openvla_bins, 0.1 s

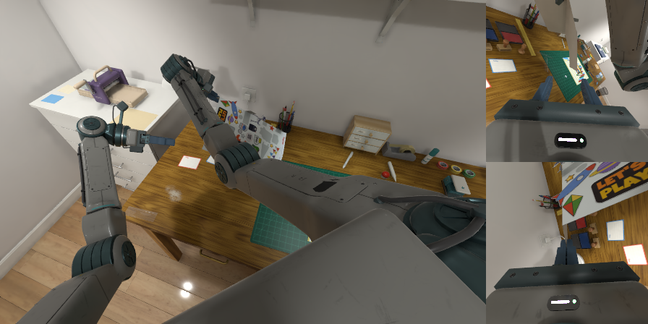R -100 -244 812, 49 16 86, -40 91 6, 0. L -238 -66 685, 91 10 41, 40 14 -91, 56. Head -26 50. Camera 836, 0 -64 -77

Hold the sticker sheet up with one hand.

123 128 127 128 130 131 0 128 128 128 128 128 128 129 128 128
